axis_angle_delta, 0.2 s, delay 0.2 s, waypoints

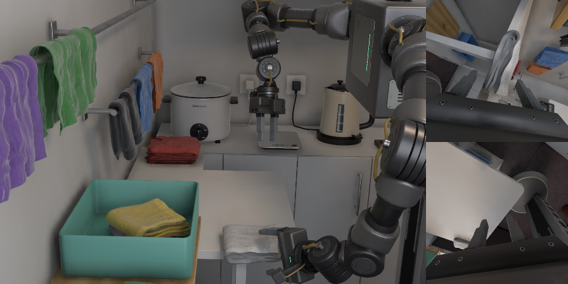R 360 -159 131, 0 31 -95, -77 -61 -19, 40. L 385 339 6, 54 -77 -34, 20 -28 94, 85. Base. Camera 497 1540 645, 2 -95 -30, -100 -2 1

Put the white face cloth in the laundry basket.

right position: 0.0 0.0 0.0; rotation: -0.09 0.02 -1.00 0.3
left position: 0.2 -0.4 1.8; gripper: 6.7
base: 0.0 0.0 0.0
